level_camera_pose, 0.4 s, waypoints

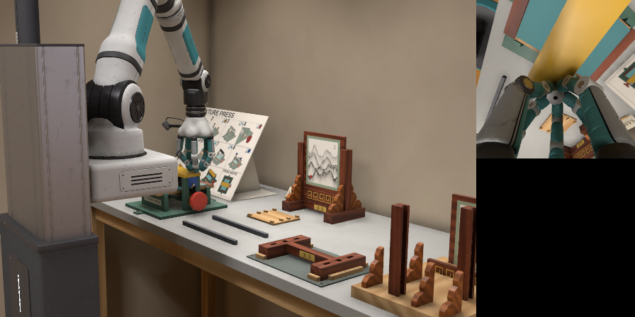R -123 356 1923, 0 100 1, 97 0 25, 19, tips 0 -18 146, 16 -8 146, 12 12 146, -8 16 146, -17 -3 146. Base. Camera 494, 0 17 99, 100 0 0
R469589731500600501597500525019t500500500i500500500m500500500r500500500l500500500 B500500500

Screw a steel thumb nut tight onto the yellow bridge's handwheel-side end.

R469589731500600500595500470004t500514492i483517487m482489488r503475487l523497487
